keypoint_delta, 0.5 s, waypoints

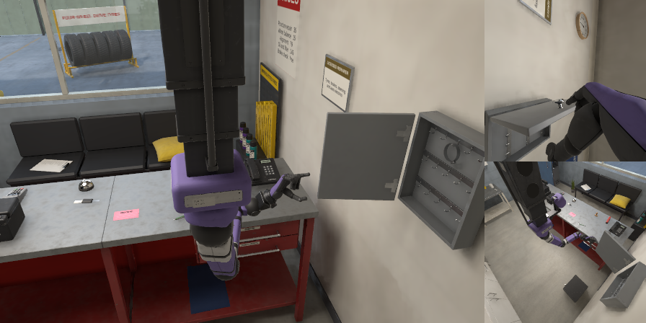R 245 744 1150, 89 -12 -44, 16 -82 55, 51, tips 15 0 122, 16 94 121, 7 36 86, -8 32 78, -18 32 70. Base. Camera 1123, 0 48 88, 100 1 0

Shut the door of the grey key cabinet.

R523511505484489481494505483t500500500i500500500m499500499r500499499l500500500
